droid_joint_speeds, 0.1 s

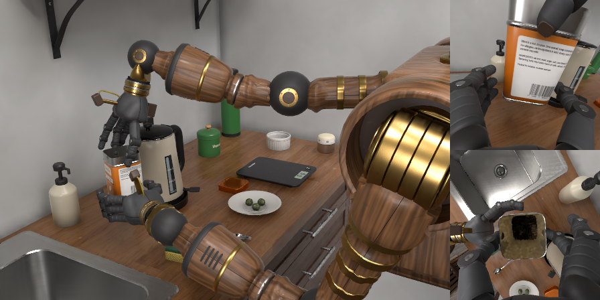R joints 80 -21 28 10 -94 49, 754 76 231, 14 31 -94, 89 -46 -1, 67, tips 0 -47 145, 23 77 145, 0 38 147, -23 78 145. L joints 16 -7 94 -137 34 -131, 740 88 137, 90 -43 -6, -42 -90 12, 97, tips 0 59 145, 23 -57 147, 0 -57 147, -23 -57 147. Torso joints 798. Camera -40 875 644, 50 -79 -35, -85 -52 -3

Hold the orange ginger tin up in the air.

[0.00, 0.00, -0.01, 0.00, 0.00, 0.00, 0.58, 0.000, 0.000, 0.000, 0.000, 0.000, 0.000, 0.000, 0.000, 0.000, 0.000, 0.000, 0.000, 0.03, -0.02, -0.06, 0.00, -0.02, -0.03, 0.38, 0.000, -0.080, 0.000, 0.000, 0.080, 0.000, 0.000, 0.080, 0.000, 0.000, 0.080, 0.000, 0.000]
